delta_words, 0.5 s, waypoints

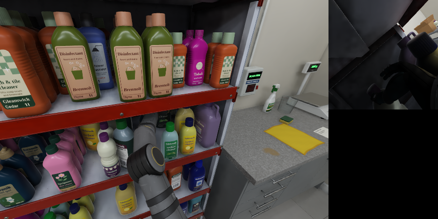R 108 329 724, 33 1 94, 94 0 -33, 45, tips 13 11 104, 20 68 105, 5 68 105. Base. Head -31 29. Camera 1584, 0 49 87, 100 0 0

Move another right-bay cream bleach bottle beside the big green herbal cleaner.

R right 11 down 7 away 34 tipaway 2 ccw 5 tipright 3 open 1t500500500i500500500m500500500 B500500500 E501500
